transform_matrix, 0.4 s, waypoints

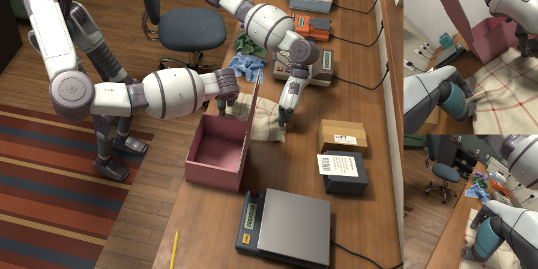R 673 -90 770, -1 0 -100, -5 100 1, 34, tips 21 20 153, 21 94 155, 8 54 93. L 883 -54 768, 0 0 -100, -16 99 0, 0, tips 22 -43 150, 25 -72 152, 9 -55 79. Base. Camera 1004 -1024 1743, -28 60 -75, 91 42 0
right matrix: -0.999 -0.047 -0.010 0.673 -0.047 0.999 0.005 -0.090 0.010 0.005 -1.000 0.770; gripper: 0.034; thumb: 0.021 0.020 0.153; index: 0.021 0.094 0.155; middle: 0.008 0.054 0.093
left matrix: -0.987 -0.160 0.000 0.883 -0.160 0.987 -0.002 -0.054 0.001 -0.002 -1.000 0.768; gripper: 0.000; thumb: 0.022 -0.043 0.150; index: 0.025 -0.072 0.152; middle: 0.009 -0.055 0.079
base: 0.000 0.000 0.000

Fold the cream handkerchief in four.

right matrix: -0.999 -0.047 -0.012 0.673 -0.047 0.999 0.006 -0.090 0.012 0.007 -1.000 0.767; gripper: 0.026; thumb: 0.021 0.024 0.153; index: 0.022 0.087 0.155; middle: 0.008 0.054 0.094
left matrix: -0.987 -0.160 -0.002 0.883 -0.160 0.987 -0.004 -0.054 0.002 -0.003 -1.000 0.765; thumb: 0.023 -0.049 0.149; index: 0.026 -0.066 0.151
